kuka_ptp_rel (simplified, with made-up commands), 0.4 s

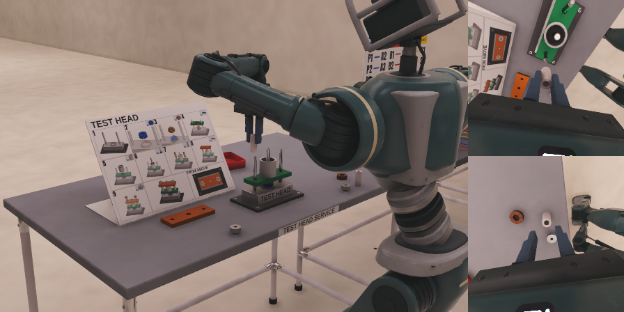R joints 94 74 -100 129 -93 84 -35, 344 -290 96, 0 1 -100, -100 0 0, 35. L joints 110 26 -101 96 108 -86 -11, 449 73 203, 0 0 -100, -98 -18 0, 19. Torso joints 376. Base. Camera -645 1149 628, 71 -64 -30, -67 -74 0

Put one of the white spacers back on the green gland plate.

R: PTP_REL {A1 -2.17, A2 0.65, A3 -1.50, A4 -0.33, A5 -2.67, A6 -2.49, A7 -0.66}
L: PTP_REL {A1 -0.18, A2 -2.29, A3 -1.35, A4 -1.71, A5 0.08, A6 1.61, A7 0.62}
L: GRIP(0.1)
